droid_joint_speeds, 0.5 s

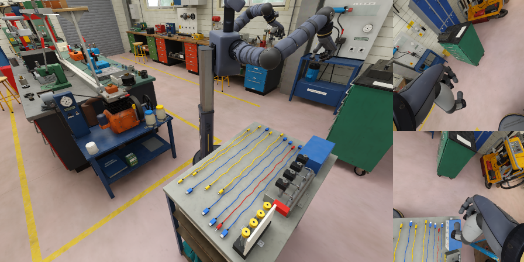R joints 40 97 -10 106 100 -94 13, 383 -476 512, -23 1 -97, 97 3 -23, 13, tips 17 27 107, 17 67 108, 6 43 74, -10 40 66, -22 39 60. L joints 122 17 -81 113 88 -99 95, 410 -22 546, 0 0 -100, -100 0 0, 13, tips 17 -27 106, 17 -67 107, 6 -43 74, -10 -40 66, -21 -39 60. Torso joints 895. Base. Camera -421 -1331 807, 13 80 -59, 98 -19 -4

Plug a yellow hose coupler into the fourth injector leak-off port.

[-0.07, -0.67, -0.21, -0.24, -0.57, -0.36, -0.13, 0.87, 0.000, 0.000, 0.000, 0.000, 0.000, 0.000, 0.000, 0.000, 0.000, 0.000, 0.000, 0.000, 0.000, 0.000, 0.000, 0.00, 0.00, 0.00, 0.01, 0.00, 0.00, 0.01, 0.86, 0.000, 0.000, 0.000, 0.000, 0.000, 0.000, 0.000, 0.000, 0.000, 0.000, 0.000, 0.000, 0.000, 0.000, 0.000, 0.000, 0.000, 0.000, 0.000]
